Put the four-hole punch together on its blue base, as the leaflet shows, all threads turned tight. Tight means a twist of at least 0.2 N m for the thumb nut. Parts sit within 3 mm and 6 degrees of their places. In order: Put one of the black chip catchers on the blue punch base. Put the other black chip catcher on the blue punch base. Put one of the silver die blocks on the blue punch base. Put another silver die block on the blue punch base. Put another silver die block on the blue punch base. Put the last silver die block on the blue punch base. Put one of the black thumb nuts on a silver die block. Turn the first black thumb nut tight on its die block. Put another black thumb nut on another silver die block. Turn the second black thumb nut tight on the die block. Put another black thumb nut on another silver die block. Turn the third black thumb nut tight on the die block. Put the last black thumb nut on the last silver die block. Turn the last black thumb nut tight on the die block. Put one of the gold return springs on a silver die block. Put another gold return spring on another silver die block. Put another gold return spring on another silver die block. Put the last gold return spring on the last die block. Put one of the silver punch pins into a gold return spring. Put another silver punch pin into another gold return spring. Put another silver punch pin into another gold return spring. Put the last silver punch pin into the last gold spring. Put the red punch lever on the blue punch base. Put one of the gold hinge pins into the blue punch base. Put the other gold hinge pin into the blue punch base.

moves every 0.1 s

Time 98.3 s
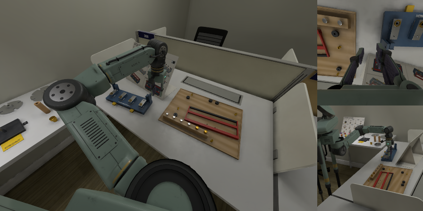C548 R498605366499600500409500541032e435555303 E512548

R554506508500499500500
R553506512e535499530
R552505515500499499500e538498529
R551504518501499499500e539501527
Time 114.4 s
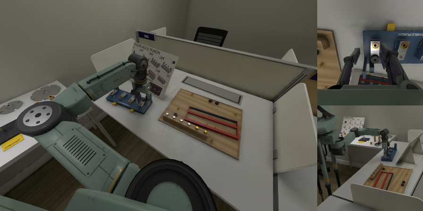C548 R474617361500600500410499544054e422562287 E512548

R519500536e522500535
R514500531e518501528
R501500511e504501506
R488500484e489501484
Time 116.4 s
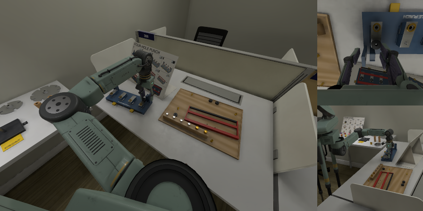C549 R478617370500600499410500544054e427563296 E512548

R482499468e480497468
R489500471e484497473
R500500487e494500490
R513500516e511501519
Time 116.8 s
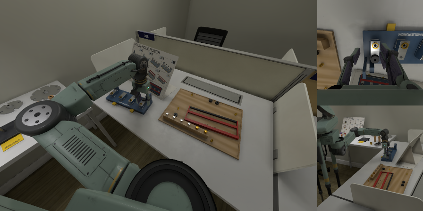C548 R474617361500600501410499544054e422562287 E512548

R519500536e522501535
R514500531e518499527
R501500512
R488500484
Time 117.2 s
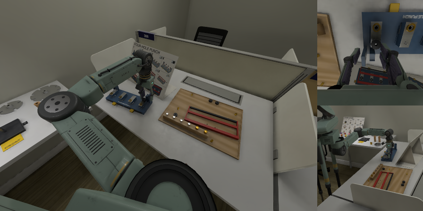C549 R478617370499600499410500544054e428562296 E512548

R483500467
R489500470
R500500487
R513500517e512497519
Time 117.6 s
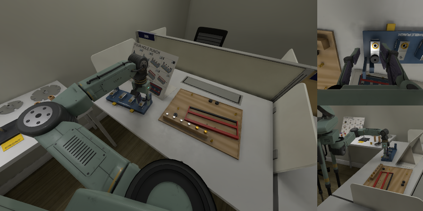C548 R474617361500600500410499544054e422563287 E512548

R519500537e523496535
R513500531
R502500513
R497500502
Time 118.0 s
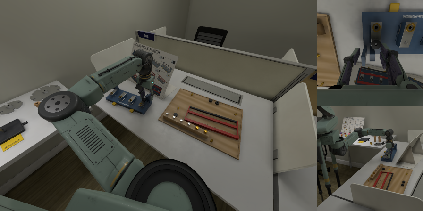C548 R479617371499600499410500544054e428562297 E512548

hold
hold
hold
R495499491
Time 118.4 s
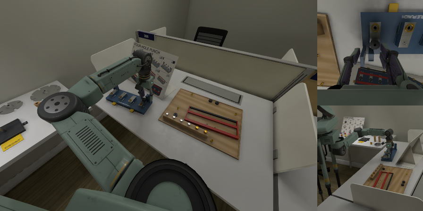C548 R478617371500600500410500544054e428562296 E512548

R491500484500499500478
R488500488500498500500
R489500498500496500500
R493500503500491500500
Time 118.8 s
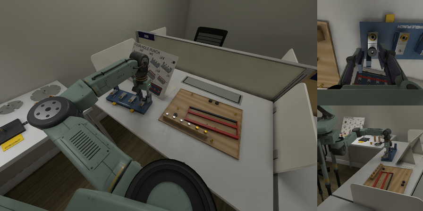C548 R474617367500600500409500541041e424563292 E512548

R497500502500486500500e501495500
R500500501500489500500
R500500500
hold
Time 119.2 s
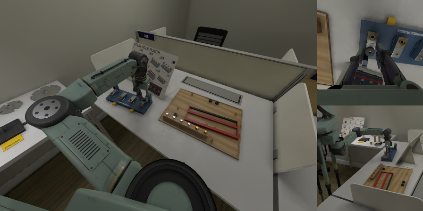C548 R473617367500600500404500529032e425561292 E512548

R500500500500500500482
hold
R500500500
hold
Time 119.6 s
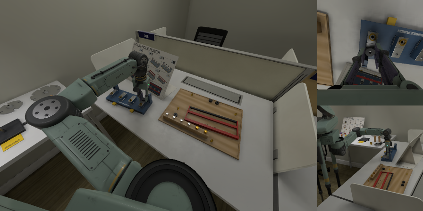C548 R473617367500600500404500529023e425561292 E512548

hold
hold
R500500500500501500500
R499500500500507500500
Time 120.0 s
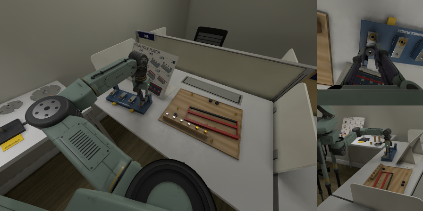C548 R473617367500600500404500529022e425562292 E512548

R499500500500512500500
R499500500500515500500
R500500500500516500500
R500500500500516500500
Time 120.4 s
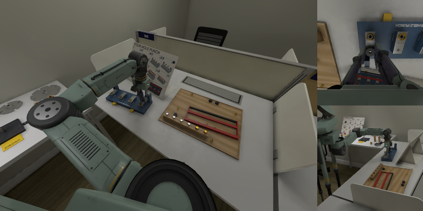C548 R473617367500600500412500547022e424563292 E512548

R500500500500516500500
R500500500500516500500e500500500
R499500500500515500500
R499500500500510500500
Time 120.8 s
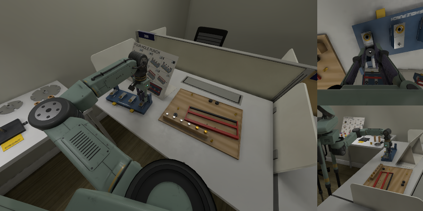C548 R473617367500600500424500565022e424564292 E512548

hold
hold
R500500500499507500500
R500500500499514500500
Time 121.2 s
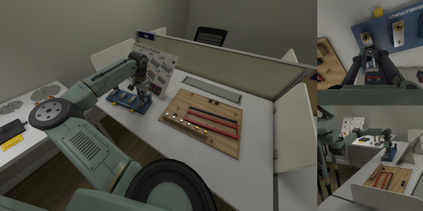C548 R473617367500600500429500571022e424564292 E512548

R500500500500512500500
hold
hold
R500500500500500500510
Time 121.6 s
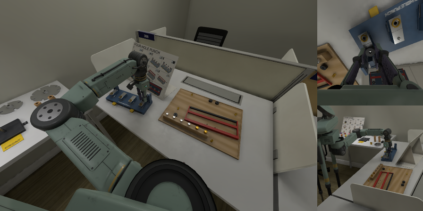C548 R473617367500600500437500578022e424565292 E512548

R500500500500500500508
hold
hold
R500500499500499500500
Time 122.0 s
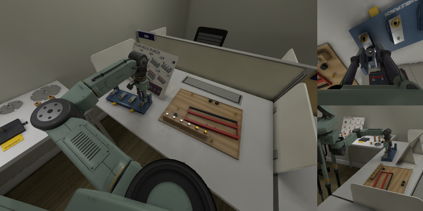C548 R473617368500600500437500578030e424565292 E512548

R500500499500494500500
R500500500500488500500e500496499
R500500500500485500500
R500500500500485500500
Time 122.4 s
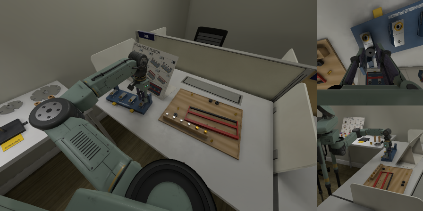C548 R473617367500600500427500568030e424564292 E512548

R500500500500485500500
R500499501500485500500
R500499500500484500500
R500500500500485500500e501495500
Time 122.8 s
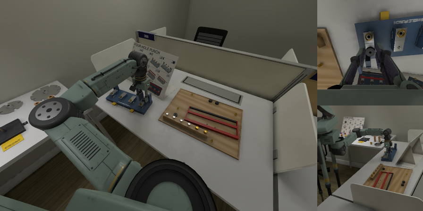C548 R473617367500600500414500551030e424564292 E512548

R500500500500491500500
hold
R500500500
R500501500500500500500
R500501500500500500523
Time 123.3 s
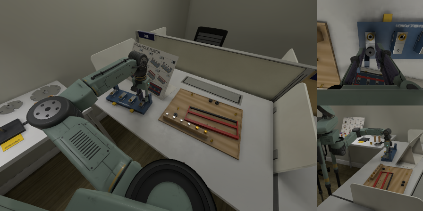C548 R473617367500600500410500544030e424562292 E512548

R500500500
hold
hold
hold
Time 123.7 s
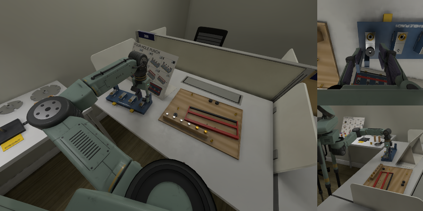C548 R473617367500600500410500544052e424562292 E512548

hold
R501500499
R507500495
R513500494
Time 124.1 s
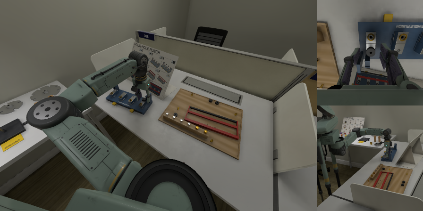C548 R474617367500600500410500544053e424562292 E512548

R516500505
R514500518
R507500517
R499500505
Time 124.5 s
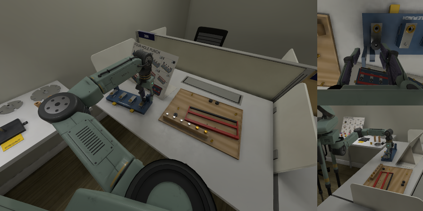C548 R479617370500600499410500544054e428563297 E512548

R487500483e488498482
R482500467e479497467
R489499470
R500500487
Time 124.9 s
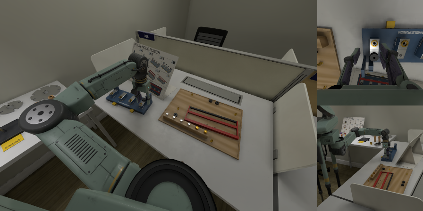C548 R474617362500600500410500544053e422562288 E512548

R513501516
R519501536
R514500532
R504500516e508499511
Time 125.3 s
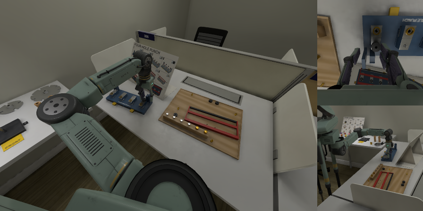C549 R479617370500600499410500544054e428563296 E512548

R497500503e500497499
hold
R500500500
hold
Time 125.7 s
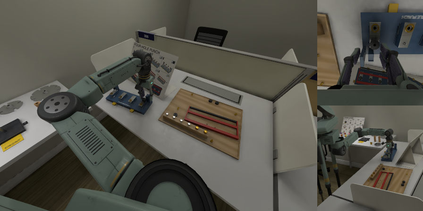C548 R478617371500600500410500544053e428562296 E512548

R499500498
R495500491
R491500484500499500478
R489500489500498500500
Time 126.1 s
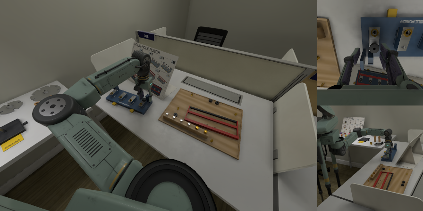C548 R476617368500600500410500544052e425562293 E512548

R489500498500496500500
R493500503500491500500
R497500502500487500500
R499500501500489500500
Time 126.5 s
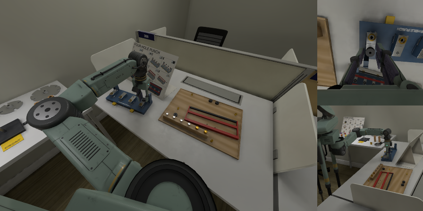C548 R473617367500600500406500533031e424563292 E512548

R500500500
hold
R500500500500500500482
hold
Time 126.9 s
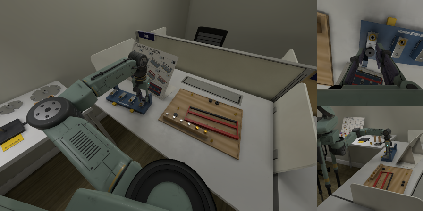C548 R473617367500600500404500529030e424563292 E512548

hold
R500500500
hold
hold
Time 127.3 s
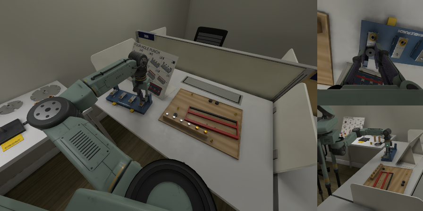C548 R473617367500600500404500529022e424563292 E512548

R499500500500501500500e501496500
R499500500500507500500
R499500500500513500500
R499500500500516501500
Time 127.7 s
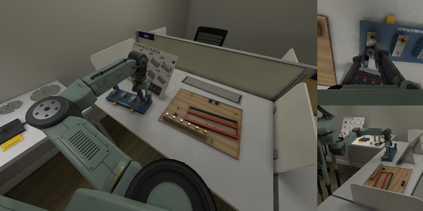C548 R473617367500600500407500537022e424562291 E512548

R499500500500516501500
R499500500500516500500
R499500500500517500500
R499500500500517500500e500499500
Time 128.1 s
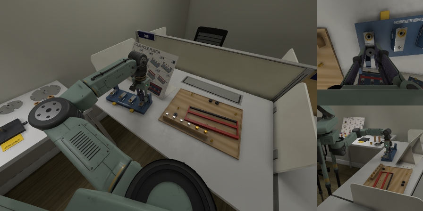C548 R473617367500600500417500556022e424564292 E512548

R499500500500516501500
R499500500500511501500
R500500500
hold
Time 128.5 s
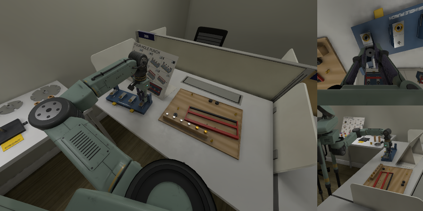C548 R473617367500600500426500568022e424564292 E512548

hold
R500500500500508500500
R500500500500515500500
R500500500500513500500
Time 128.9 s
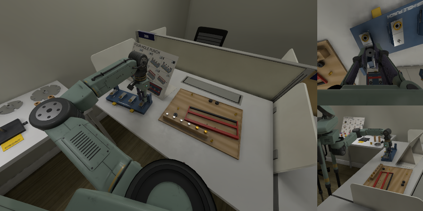C548 R473617367500600500433500574022e424564292 E512548

hold
hold
R500500499500501500510
R500500499500501500509
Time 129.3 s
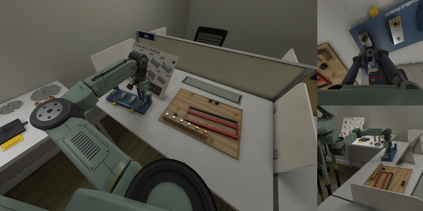C548 R473617367500600500437500577022e424565292 E512548

hold
hold
hold
hold
R501486500
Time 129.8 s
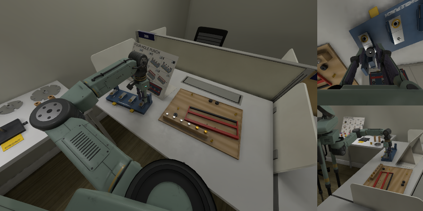C548 R473617367500600500437500578031e424565292 E512548

R505473498e504483501
R519466492500500500503
R534472485
R546484480e509489509
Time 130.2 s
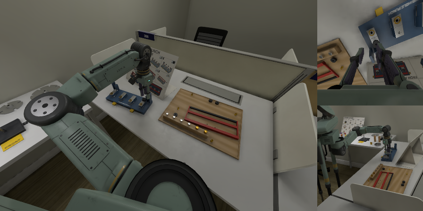C548 R480606364500600500437500578034e426558293 E512548

R550498478500501500500e510493512
R552507477e511497514
R553511477e513499517
R552514476499501499500e515501519
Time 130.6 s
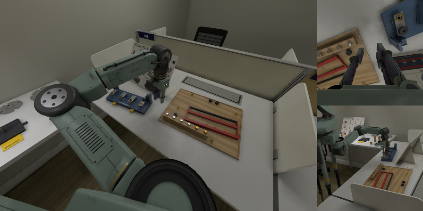C548 R501607354499600500438499578034e431556299 E512548

R550515477e518501521
R545518479e518504521
R537519483e516504518
R525519489
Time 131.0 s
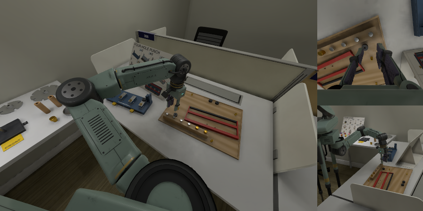C548 R519614346499600500438500579034e438557307 E512548

R513517495
R504511499
hold
hold
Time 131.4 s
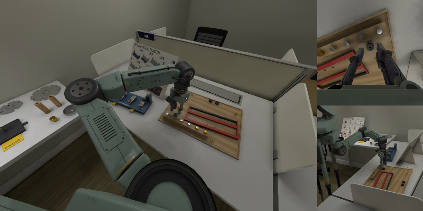C548 R523619344500600500438500579034e440559309 E512548

R499500500500501500500
hold
R500500500
hold
hold
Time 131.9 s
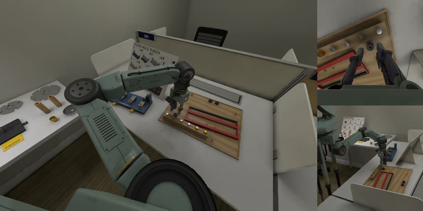C548 R523619344500600500439500579034e440559309 E512548

R500507501
R501515501501500500500
R501520501
R501519500
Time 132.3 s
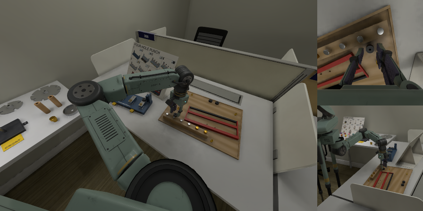C548 R523625345500600500439500579034e440562309 E512548

R500514500
R500509500
R500504500e501498500
hold
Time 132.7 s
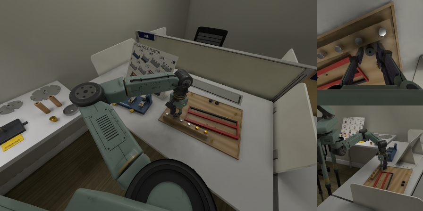C548 R523628345500600500439500579034e440563310 E512548

R500500500
R500500500500500500481
hold
hold
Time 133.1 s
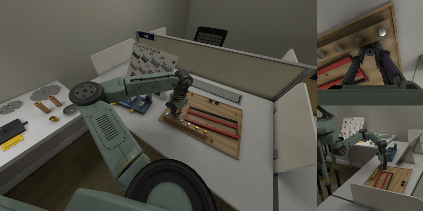C548 R523628345500600500439499579023e440563310 E512548

hold
hold
hold
R500500500500500500492
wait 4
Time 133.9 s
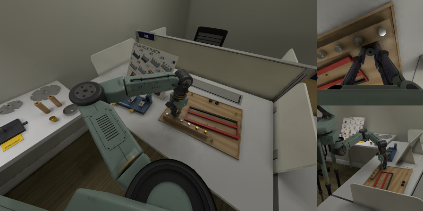C548 R523628345500600500439499579022e440563310 E512548

R500486500500500500490
R498471501
R491458504
R481455509e492480487
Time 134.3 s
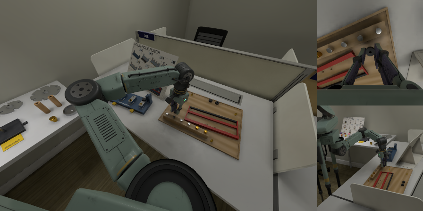C548 R522618345500600501439499579022e439559308 E512548

R467461515e487484482
R457471519499501500500e484492480
R451482522e482499479
R448488524500501500500e484501481
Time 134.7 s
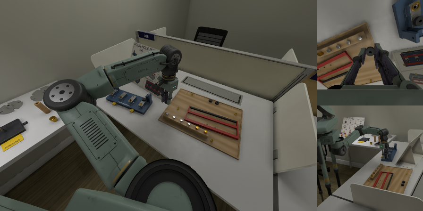C548 R506605353500600500440500580022e433555300 E512548

R447492524501501501500e486502483
R446494525501501501500e488505486
R446496525500501501500e490505488
R448497524500501501500e492502489
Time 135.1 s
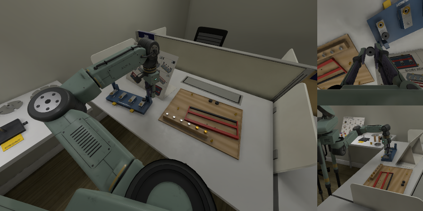C548 R484602363501600500441500581022e428557294 E512548

R447496524501501501500e495501493
R447496524501501501500e497501496
R448498524e499501499
R448500524501501501500e501501503
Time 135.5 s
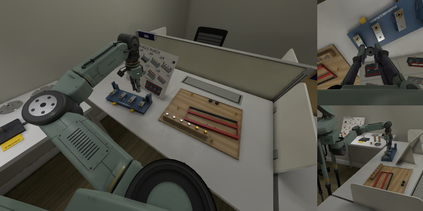C548 R463601373500600500442500582022e426557292 E512548

R448504524501502501500e502504505
R450509524e503507507
R457518521e503510508
R466525516e502512508
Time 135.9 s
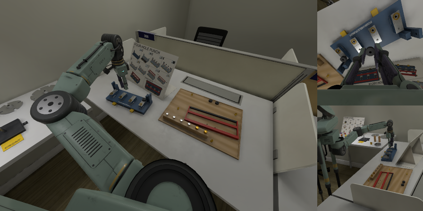C548 R442604383500600500444500583022e427560295 E512548

R481526509e499513502
R492521505e499509502
R499513501e498506499
hold
